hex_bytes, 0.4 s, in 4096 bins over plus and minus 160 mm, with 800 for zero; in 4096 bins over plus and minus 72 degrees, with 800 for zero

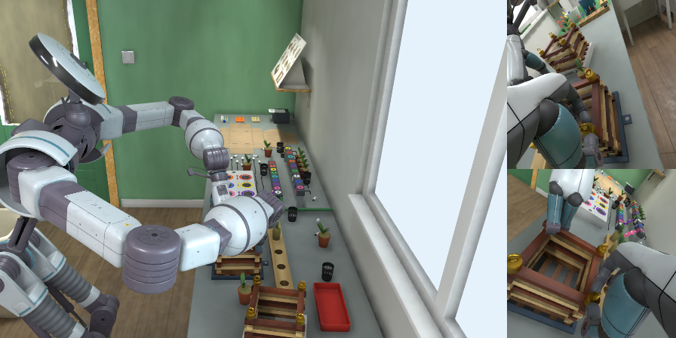R 47 858 1214, 0 100 -2, 5 2 100, 6, tips 23 39 132, 27 76 135, 9 55 82. L -92 860 1337, 1 100 1, -38 -1 93, 7, tips 25 -39 133, 26 -77 135, 9 -54 82. Base. Camera 976, 1 42 91, 100 -3 0

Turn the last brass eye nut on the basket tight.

8077F87FE802808AEEFFF7F57CB81A7F182581B80080E7EB8077EF800802804B7AFFF80882981D7F67CC8258007F27EB800800800
